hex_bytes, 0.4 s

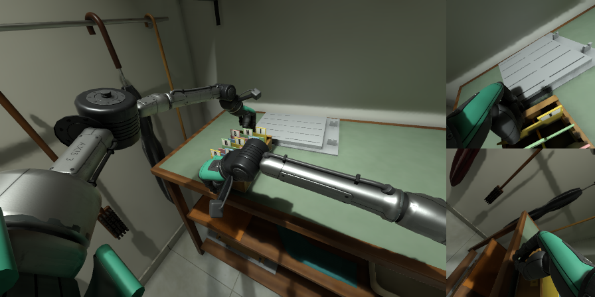R -69 375 340, 3 96 29, -85 -13 52, 0, tips 15 42 122, 25 50 126, 6 50 125, -10 41 60, -22 40 55. L 70 357 597, 12 98 -17, -52 -8 -85, 0, tips 21 -44 80, 17 -50 125, 7 -44 75, -10 -41 66, -22 -39 60. Base. Head 36 24. Camera 417, -8 57 82, 99 14 0

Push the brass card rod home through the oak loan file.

8DE7DC6558008008002A5801556809815A79805802ABE80C8017FF8398087F382A800800800800800800FFF80080080080A8118048008008008008008008008008007FC7FF802800800
